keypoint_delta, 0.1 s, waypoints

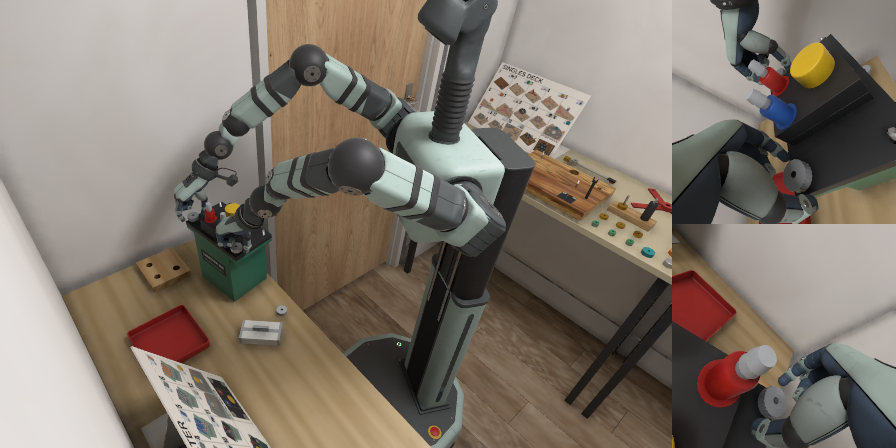R -330 758 904, 1 100 0, -85 1 -52, 26, tips 12 12 104, 12 66 105, 6 36 63, -9 34 55. L -202 760 794, 0 100 0, 95 0 -32, 27, tips 12 -12 105, 12 -66 105, 6 -37 62, -8 -34 56. Base. Camera 974, 4 65 76, 100 -6 0

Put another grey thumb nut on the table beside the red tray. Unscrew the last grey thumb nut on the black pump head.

R500500500491500495509500506t500509500i500492500m500500499r500500500 L501500500489499504509499497t500491500i500508500m500500500r500500500 B500500500
